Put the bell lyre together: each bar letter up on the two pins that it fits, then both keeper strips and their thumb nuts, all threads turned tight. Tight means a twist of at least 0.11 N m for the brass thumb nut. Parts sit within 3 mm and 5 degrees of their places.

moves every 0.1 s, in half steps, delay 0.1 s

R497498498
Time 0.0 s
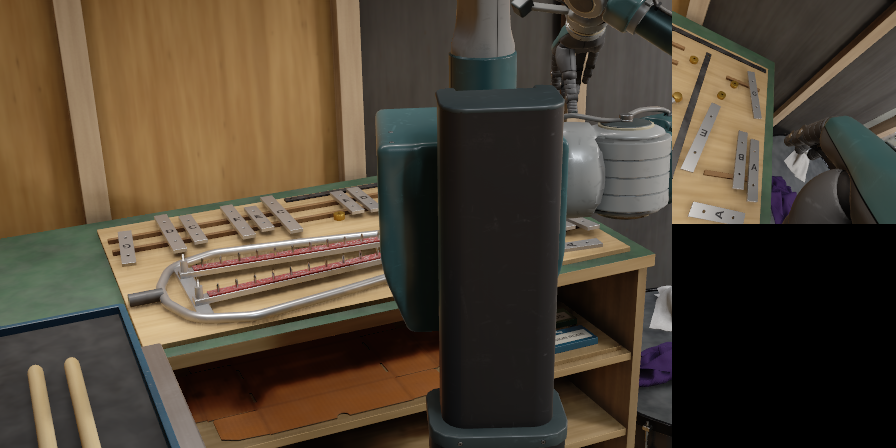C521 R586605643500600499502501600096t515488623i521606624m504606625r487607622l472604602e645595576

R497494498
R497480498e501484498
R499462497e502464497
R498448496e502450497
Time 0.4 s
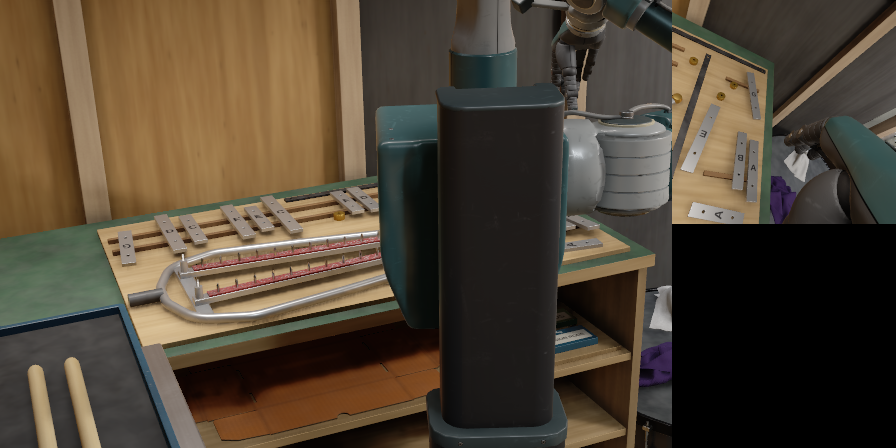C521 R586602643500600499502501600096t515488623i521606624m504606625r487607622l472604602e645594576

R498444496e501448498
R497442498e499448502
R498452499e500456500
R497462498e501466498
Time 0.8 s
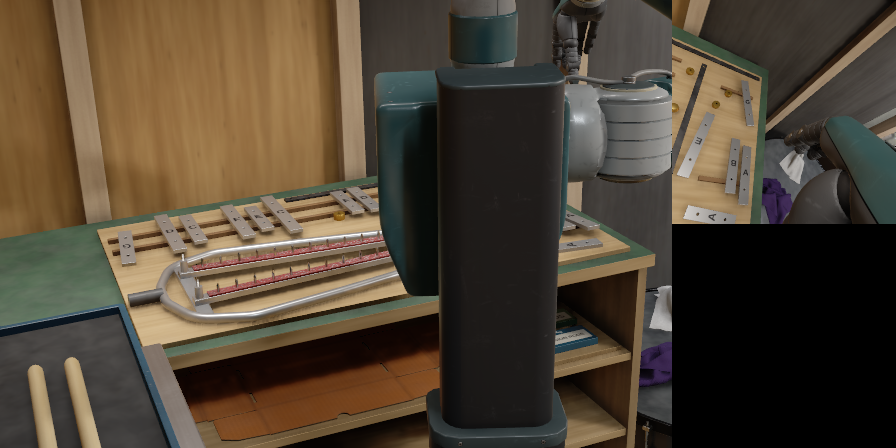C521 R586591643500600499502501600096t515488623i521606624m504606625r487607622l472604602e645584576

R498472499e503470495
Re502482497
hold
R498502496
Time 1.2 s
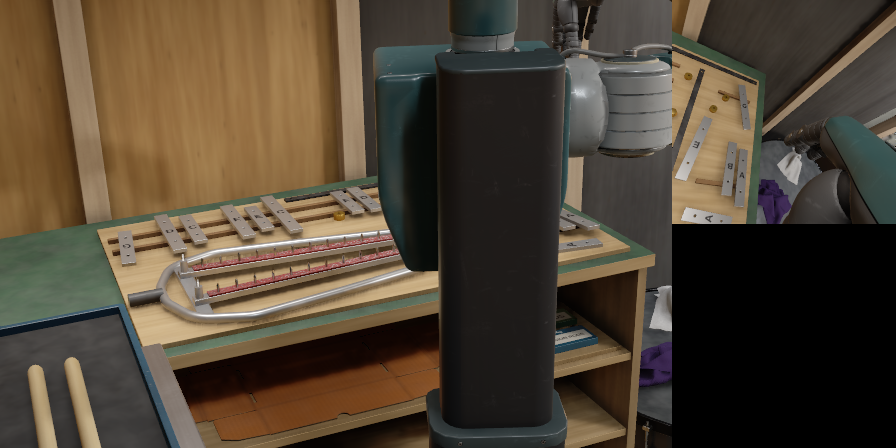C521 R586587643500600499502501600096t515488623i521606624m504606625r487607622l472604602e645577576

hold
hold
hold
Ri499500500m500490500r500497501
Ri497500500m500466493r500476499l501488505
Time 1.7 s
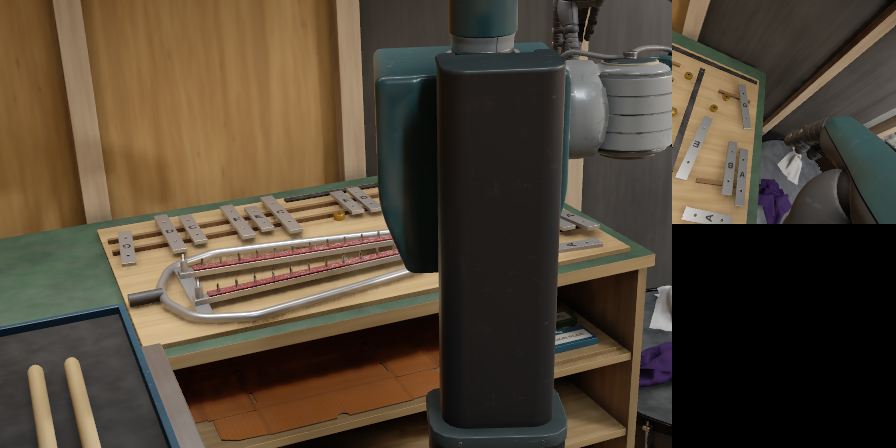C521 R586587643500600499502501600096t515488623i521606624m504606625r487607622l472604602e645578576

Ri495500500m501445471r501442481l504457504
Ri495500500m502452457r502441455l507438480
Rm501474462r502464451l505451456
Rm501493481r501490469l503479458
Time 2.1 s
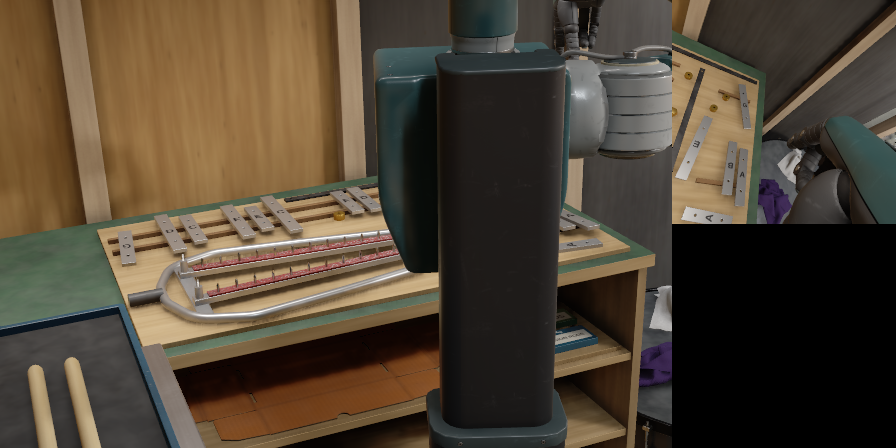C521 R586587643500600499502501600073t515488623i516605624m505547590r489543590l478547595e645578576

Rm501498493l500499477
Rm500500495r501500498l501501495
Rm500500496r501500498l501500498
Rl501500498
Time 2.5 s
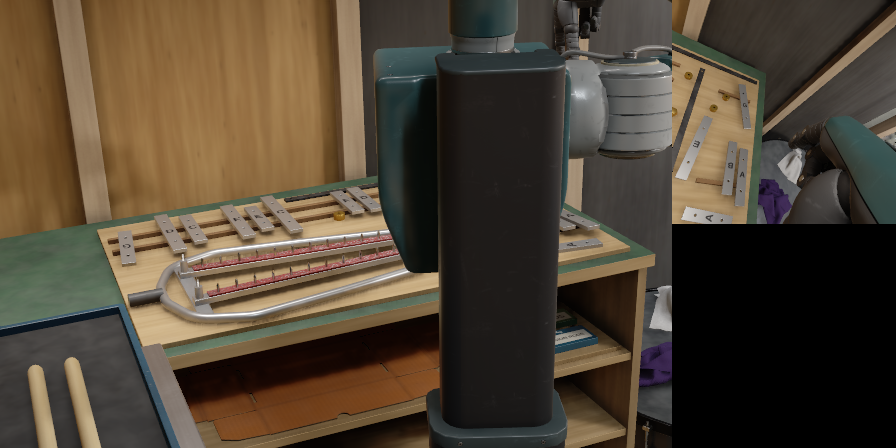C521 R586587643500600499502501600072t515488623i515605624m506544575r490540570l479538562e645578576

Rr500500498
R501500494t500505502i500490502r500501497
R509504485t500510502i500484502
R521512473t500511501i500484501
R534518460t500512500i500489500
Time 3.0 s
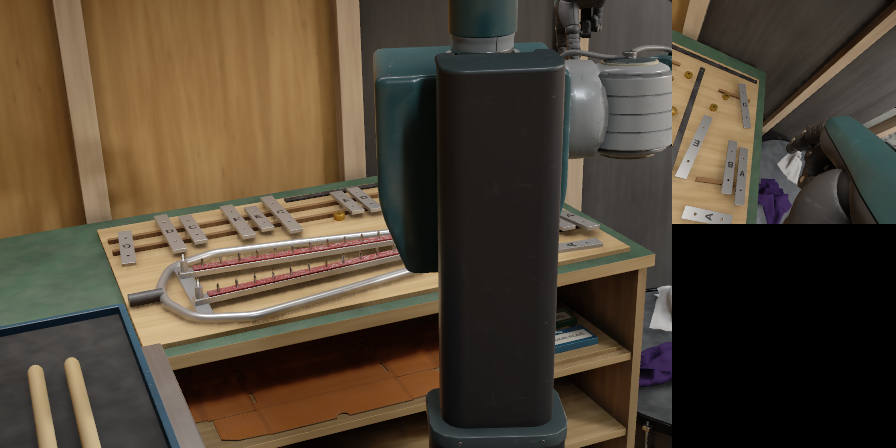C521 R587588641500600499502501600058t515495625i515593626m506544575r490540567l479539560e647578573

R546524448t500510500i500489500
R557528437t500511500i500488500
R563532431t500511500i500489500
R564534429t500510500i500489500
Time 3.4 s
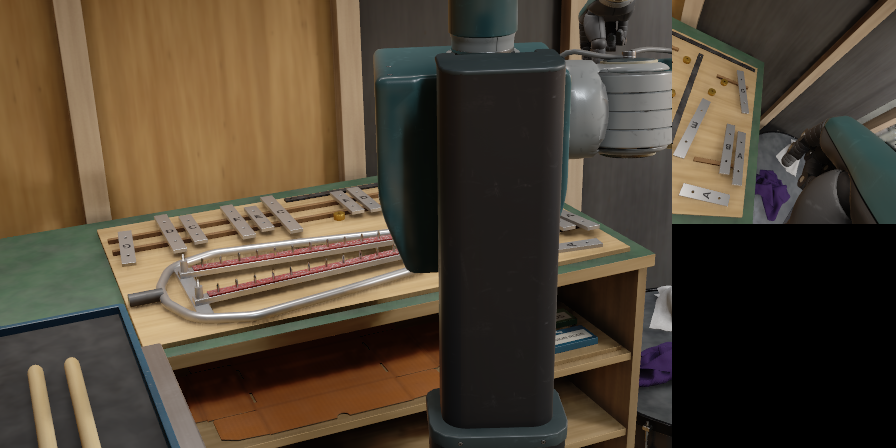C521 R596592633500600499502501600040t515507625i515580626m506544575r490540567l479539560e654580561

R560532433t500509500i500494500
R553528441t500509500i500495500
R542522451t500506500i500498500
R532518463t500506499i501490498m500500499r500500499l500500499
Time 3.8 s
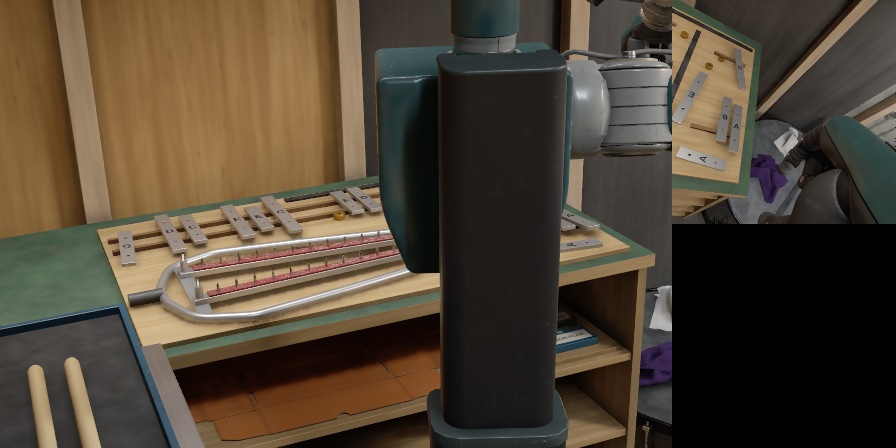C521 R609599619500600499502501600023t515519625i515570626m506543574r490540567l479539560e661577537

R519510476t500501500i500499500m500501500
Rt500504499i500497499m500501500
R499500497t500502500i499504500m500500501
Ri499502500
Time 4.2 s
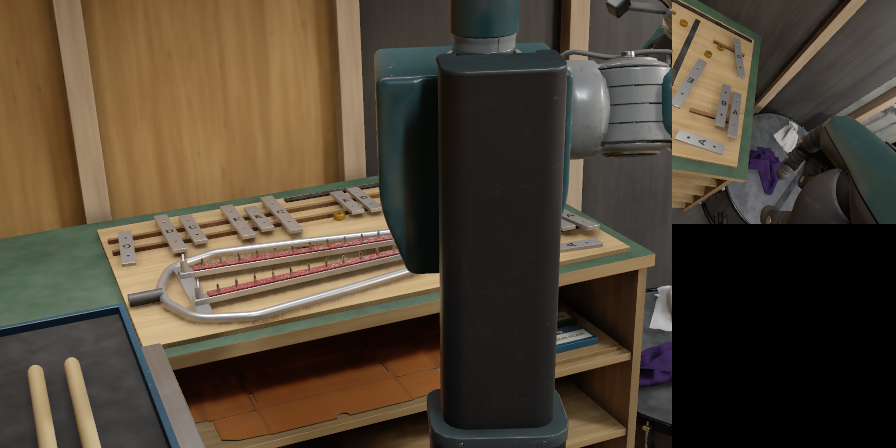C521 R614601614499600499502501600016t515524624i516566625m506544574r490540566l479539559e662574527

hold
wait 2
R496498495
R496496495
hold
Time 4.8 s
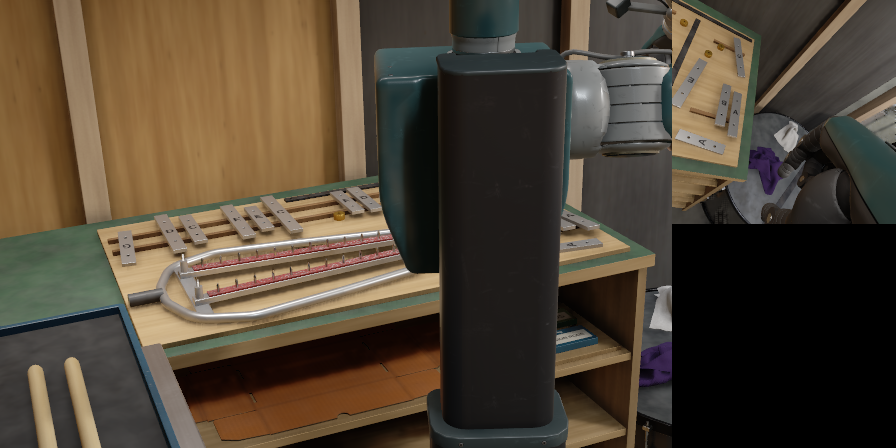C521 R613601614499600499502501600016t515525624i515568625m506544575r490540566l479539559e662574526

hold
hold
B500500501
B500499504
B499497510
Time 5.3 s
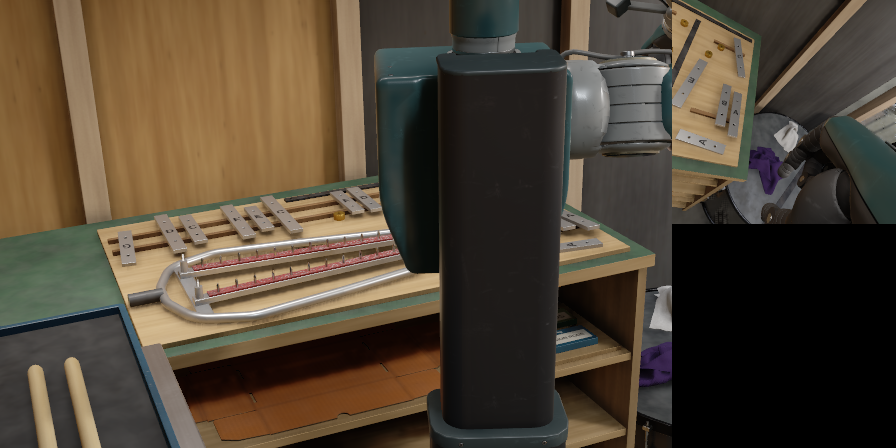C521 R613601614499600499501501600016t515525624i515568625m506544575r490540566l479539559e662574527

B499495517
B499493523
B499492529
B499491534
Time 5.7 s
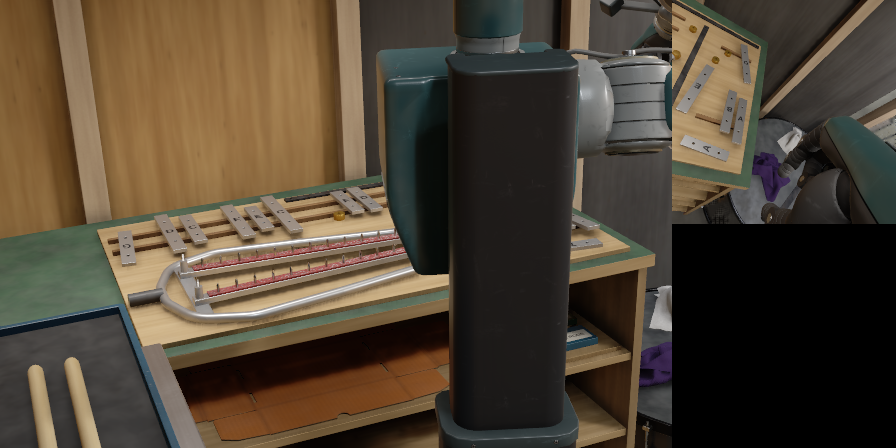C521 R609601618499600499495501600016t515525624i515568625m506544575r490540566l479539559e664574534

B498489540
B498487545
B498486551
B498485555
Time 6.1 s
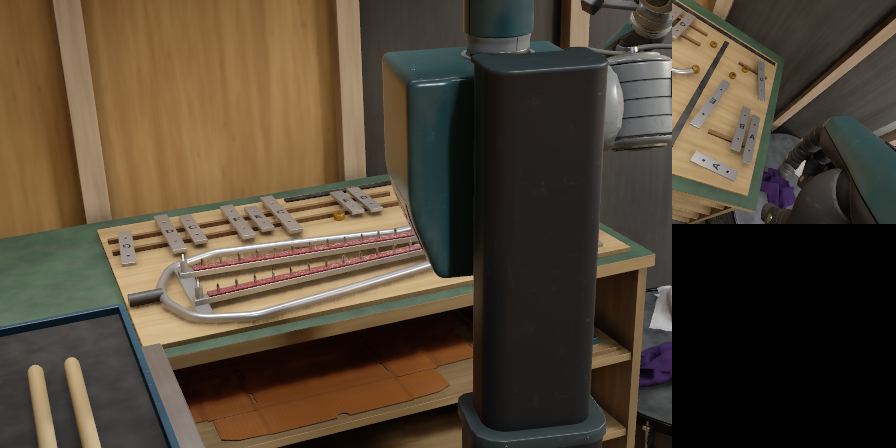C521 R600601626500600499483501599016t515525624i515568625m506544575r490540566l479539559e665574548

B498484560
B498482565
B498481569
B497479573
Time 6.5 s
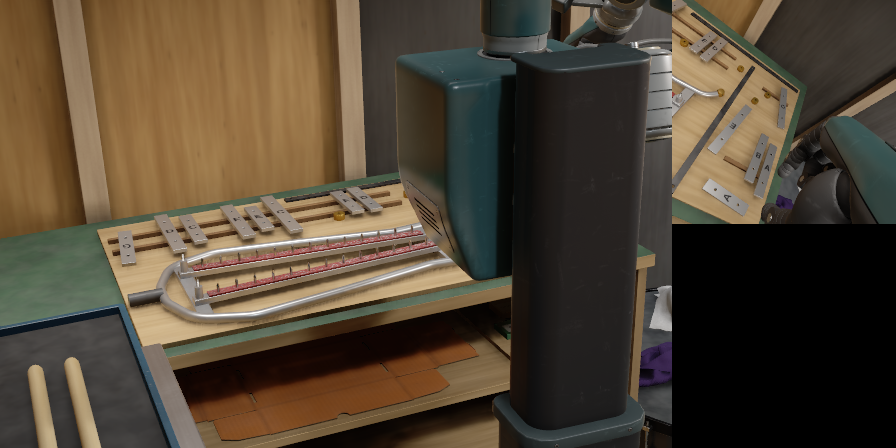C521 R588601633500600499468501595016t515525624i515568625m506544575r490540566l479539559e663574564

B497479576
B497478580
B498477583
B498476586
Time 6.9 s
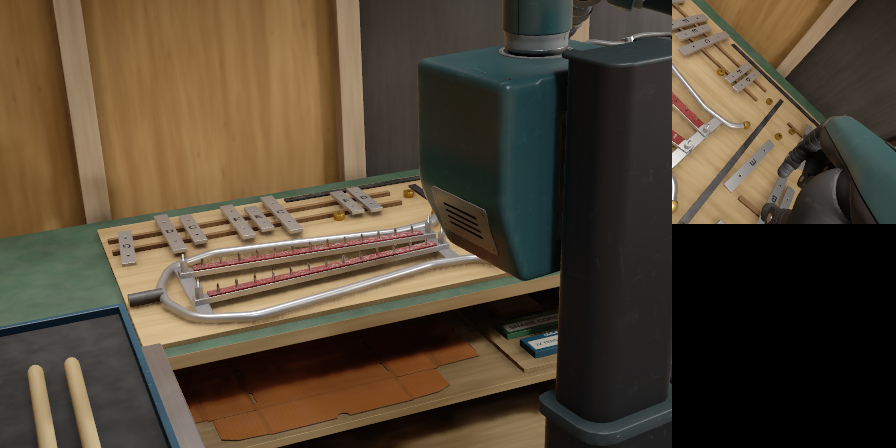C521 R566601641500600499446501584016t515525624i515568625m506544575r490540566l479539559e655574595

B498475588
B497475589
B497475591
B497475592
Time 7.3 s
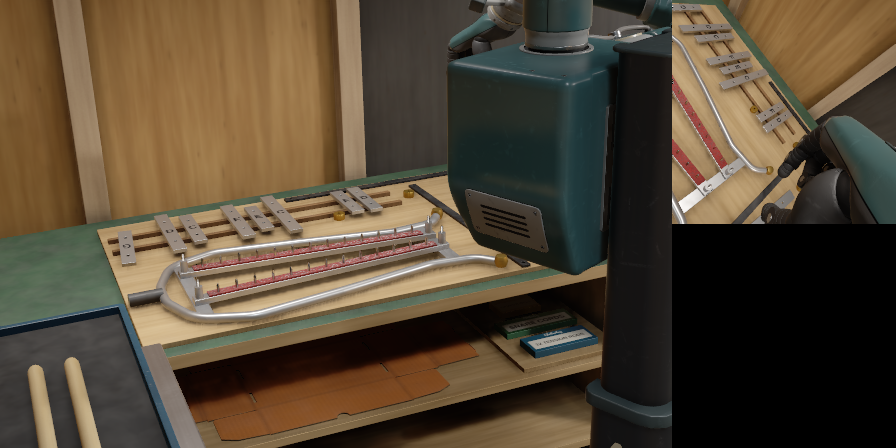C521 R542601644500600499427501568016t515525624i515568625m506544575r490540566l479539559e640574622

B498474593
B497474593
B497474593
B497474592
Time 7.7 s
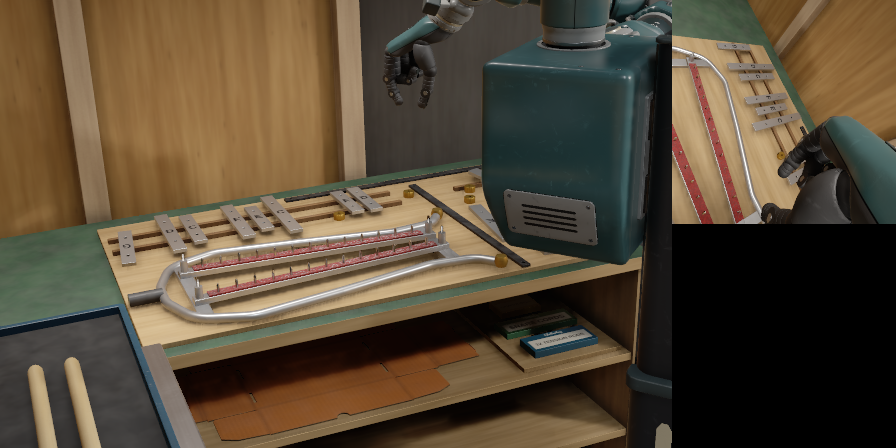C521 R518601641501600499412501547016t515525624i515568625m506544575r490540566l479539559e618574644

B498474591
B498475590
B498476589
B497476587
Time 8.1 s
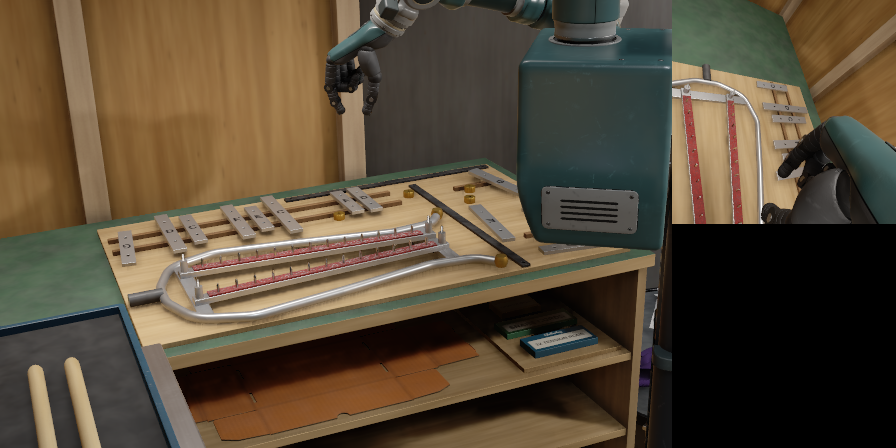C521 R498601633501600499404501526016t515525624i515568625m506544575r490540566l479539559e599574657

B497477584
B497478581
B498479577
B498479574
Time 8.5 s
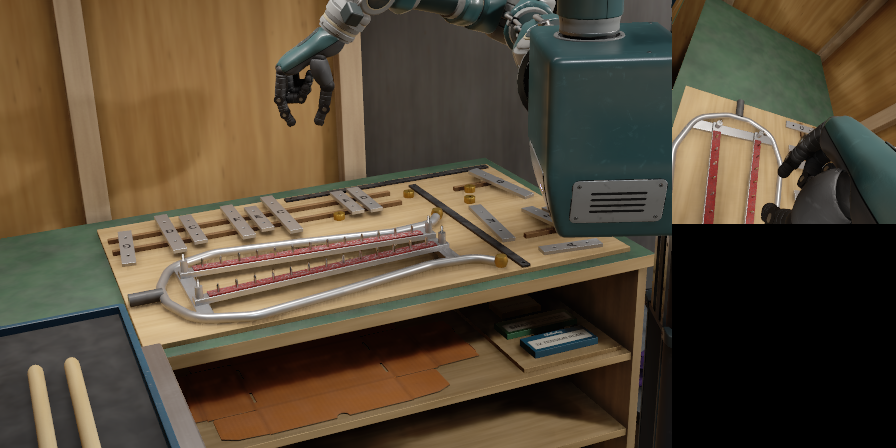C521 R478601618501600499400501500016t515525624i515568625m506544575r490540566l479539559e565574668

B498480570
B498481567
B498483562
B498484557
